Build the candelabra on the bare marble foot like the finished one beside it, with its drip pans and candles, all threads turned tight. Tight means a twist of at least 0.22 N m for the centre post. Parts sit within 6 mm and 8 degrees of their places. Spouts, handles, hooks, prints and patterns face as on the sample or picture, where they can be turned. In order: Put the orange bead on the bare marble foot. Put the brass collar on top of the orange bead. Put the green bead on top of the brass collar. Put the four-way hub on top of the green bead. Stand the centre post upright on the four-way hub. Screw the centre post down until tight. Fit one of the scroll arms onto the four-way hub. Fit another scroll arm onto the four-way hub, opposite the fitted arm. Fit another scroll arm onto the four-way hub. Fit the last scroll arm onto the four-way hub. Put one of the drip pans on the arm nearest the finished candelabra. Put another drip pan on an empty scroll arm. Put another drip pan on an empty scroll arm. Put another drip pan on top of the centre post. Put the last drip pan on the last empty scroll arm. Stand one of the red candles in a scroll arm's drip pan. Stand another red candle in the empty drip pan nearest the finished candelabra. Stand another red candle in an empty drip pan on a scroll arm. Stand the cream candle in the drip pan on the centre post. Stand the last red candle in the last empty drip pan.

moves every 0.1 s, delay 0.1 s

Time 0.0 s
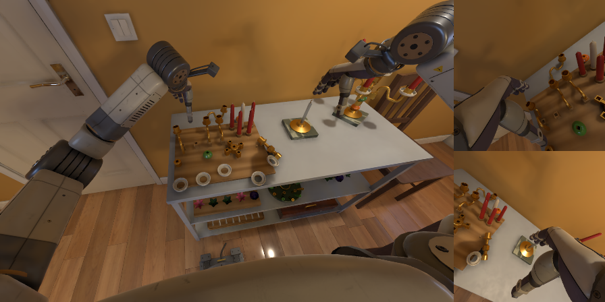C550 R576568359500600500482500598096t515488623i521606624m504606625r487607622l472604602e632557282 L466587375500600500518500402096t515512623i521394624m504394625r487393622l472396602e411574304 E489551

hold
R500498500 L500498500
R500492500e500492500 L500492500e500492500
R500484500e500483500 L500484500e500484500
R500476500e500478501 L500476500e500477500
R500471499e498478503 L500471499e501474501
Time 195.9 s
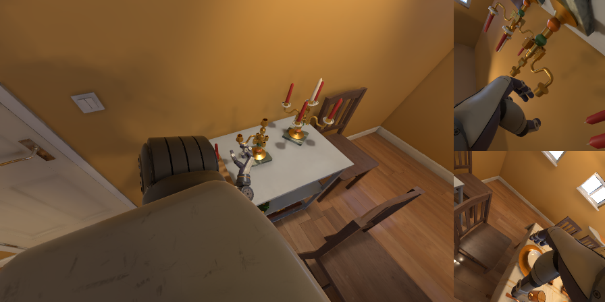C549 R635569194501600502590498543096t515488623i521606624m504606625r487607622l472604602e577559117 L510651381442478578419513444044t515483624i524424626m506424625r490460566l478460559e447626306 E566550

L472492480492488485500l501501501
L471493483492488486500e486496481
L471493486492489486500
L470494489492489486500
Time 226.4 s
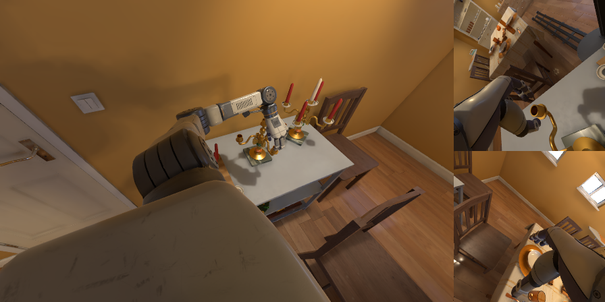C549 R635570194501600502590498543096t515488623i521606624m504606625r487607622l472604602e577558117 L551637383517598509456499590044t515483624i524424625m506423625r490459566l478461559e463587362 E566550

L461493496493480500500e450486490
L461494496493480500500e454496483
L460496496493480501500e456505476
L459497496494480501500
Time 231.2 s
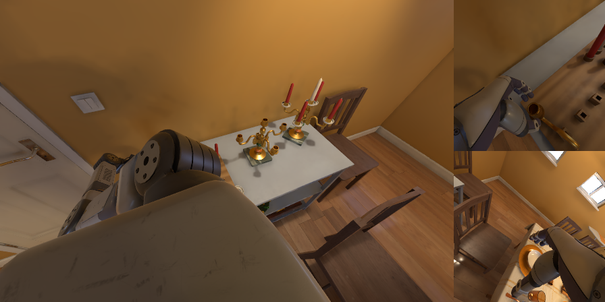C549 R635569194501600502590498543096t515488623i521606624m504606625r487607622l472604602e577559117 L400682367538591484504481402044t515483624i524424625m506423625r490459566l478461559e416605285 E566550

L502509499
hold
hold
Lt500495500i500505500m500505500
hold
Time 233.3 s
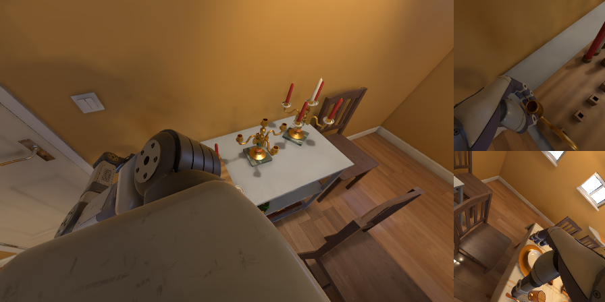C549 R635569194501600502590498543096t515488623i521606624m504606625r487607622l472604602e577559117 L400675367537592485504482402020t513472624i524436625m506438625r490460560l479461554e414602281 E566550

L500474500500500500500r500499497l500499498
L500485500i497522491l500499498
Lt507462483
Lr499499498l500499499
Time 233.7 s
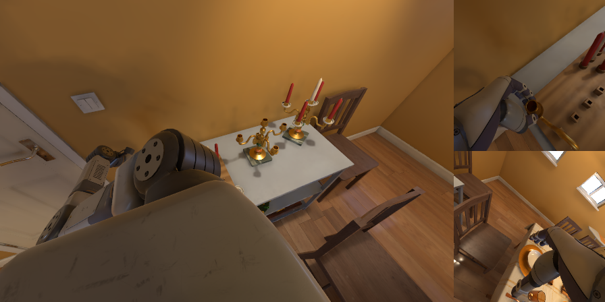C549 R635569194501600502590498543096t515488623i521606624m504606625r487607622l472604602e577559117 L400668367537592485504482402020t513472624i524436625m506437625r490459557l479460552e412599278 E566550

hold
hold
hold
L513492507500501500500
L526485515
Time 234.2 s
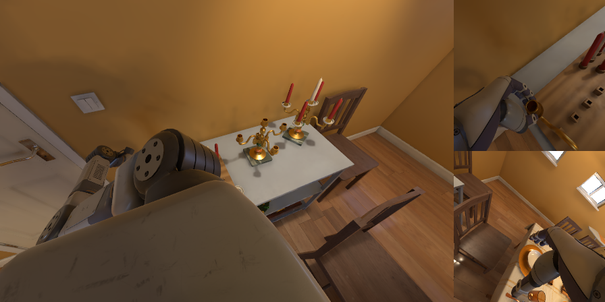C549 R635569194501600502590498543096t515488623i521606624m504606625r487607622l472604602e577559117 L400668367537592485504482402020t513472624i524436625m506437625r490458556l478459551e412599278 E566550

L538478523501502500500
L542475525
L546473527502502500500
L546474526e501503512
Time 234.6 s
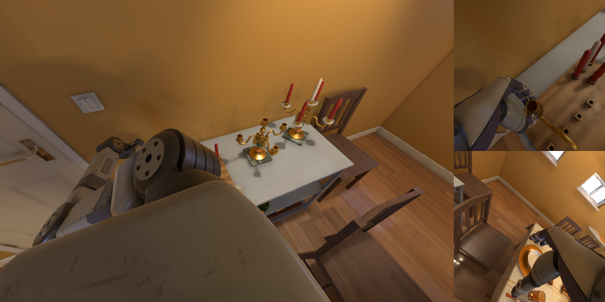C549 R635569194501600502590498543096t515488623i521606624m504606625r487607622l472604602e577559117 L415660376536592485502483401020t513472624i524436625m506437625r490458556l478459551e411597281 E566550

L546474526502502500500t508462482r500499500l500499499e511517516
L546473527e516523521
L546474527501502500500
L546474528501502500500
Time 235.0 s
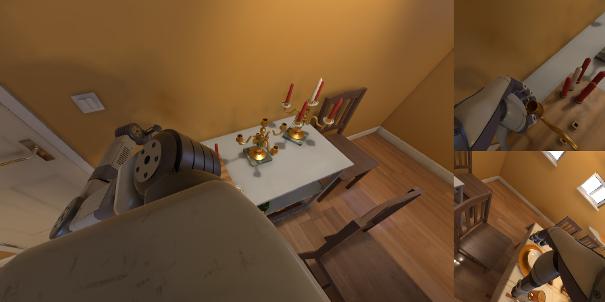C549 R635569194501600502590498543096t515488623i521606624m504606625r487607622l472604602e577559117 L433650386536592486500485401020t514472624i524436625m506438625r490457556l478458551e415604288 E566550

L546474527501502500500
L546473527502501499500
L546473527502502500500
L546474526
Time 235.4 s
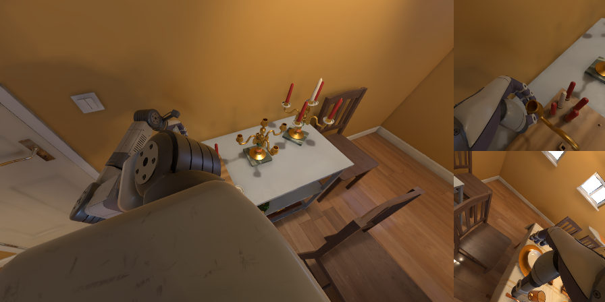C549 R635569194501600502590498543096t515488623i521606624m504606625r487607622l472604602e577559117 L451640397535593488498488401020t514472624i524436626m506438625r490457556l478458551e417604300 E566550

L546474526501502500500
L546473527
L545474527502502500500
L545474527
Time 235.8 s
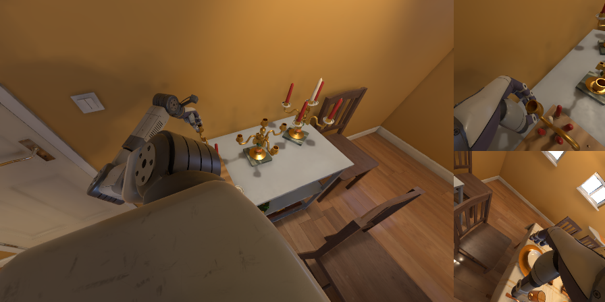C549 R635569194501600502590498543096t515488623i521606624m504606625r487607622l472604602e577559117 L471629409535593489495489401020t514472624i524436626m506438625r490457556l478458551e420602316 E566550

L546474526502502500500
L546474526
L547476527502502500500
L548481528t508462483i496523491
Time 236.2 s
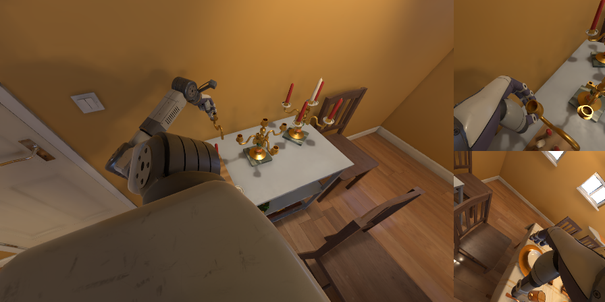C549 R635569194501600502590498543096t515488623i521606624m504606625r487607622l472604602e577559117 L487620418534593490494491401020t514472624i524436626m506438625r490457556l478458551e428597333 E566550

L549489529502502500500e523480541
L550496529e524478539
L550505529502502500500
L549512528
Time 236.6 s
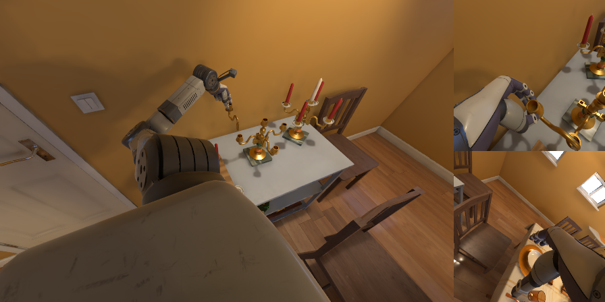C549 R635569194501600502590498543096t515488623i521606624m504606625r487607622l472604602e577559117 L509617431533594491491493401020t516472624i525436626m506438625r490457556l478458551e438589349 E566550

L548519527502502500500
L546522527
L543524525502501500500
L539524524502501499500
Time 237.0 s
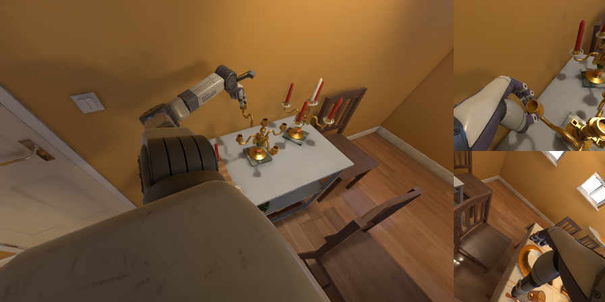C549 R635569194501600502590498543096t515488623i521606624m504606625r487607622l472604602e577559117 L525624440532594492489495401020t516472624i525436626m506438625r490457556l478458551e451583360 E566550

L531525517
L520526510501501499500
L510520503
hold
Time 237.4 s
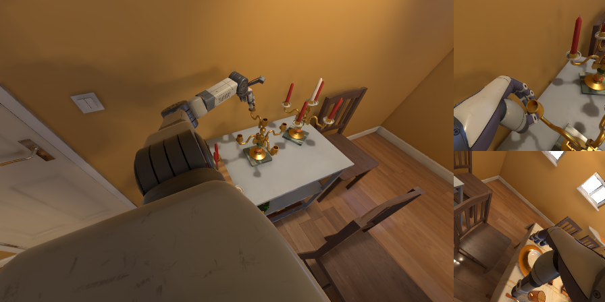C549 R635569194501600502590498543096t515488623i521606624m504606625r487607622l472604602e577559117 L535634446533594493488497401020t516472624i525436626m506438625r490457556l478458551e463587362 E566550

L501501499500500500500
hold
hold
L500501499502503500500
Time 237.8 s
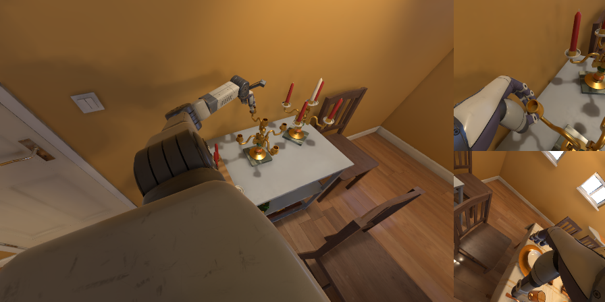C549 R635569194501600502590498543096t515488623i521606624m504606625r487607622l472604602e577559117 L536635446533594493488497401020t516472624i525436626m506438625r490457556l478458551e464587362 E566550

L500504498505505500500i495524490
L499507498505505500500
L500509499
L500507500
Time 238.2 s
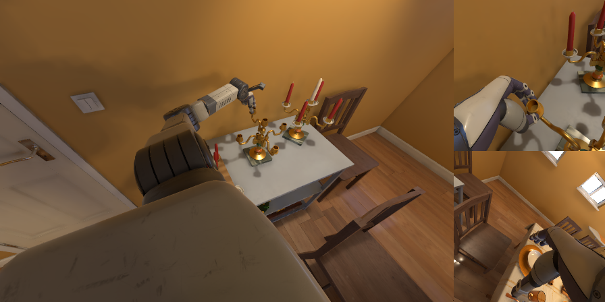C549 R635569194501600502590498543096t515488623i521606624m504606625r487607622l472604602e577559117 L536637446532595496482502402020t516472624i527437626m506438625r490457556l478458551e462589361 E566550

hold
hold
hold
hold
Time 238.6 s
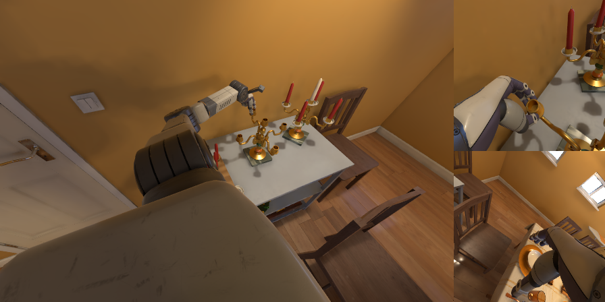C549 R635569194501600502590498543096t515488623i521606624m504606625r487607622l472604602e577559117 L536639446532595496482502402020t516472624i527437626m506438625r490457556l478458551e462589361 E566550

L499499499500498501500t507462482i493524489
L499499499499496502500
L499499499
hold
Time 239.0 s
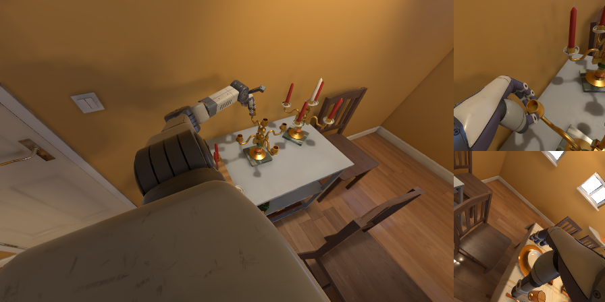C549 R635569194501600502590498543096t515488623i521606624m504606625r487607622l472604602e577559117 L536638446531595497486501401019t516472624i527437625m506438625r490457556l478458551e462589361 E566550

hold
hold
L500503500500499500500
L500507500501499501500
L500510500
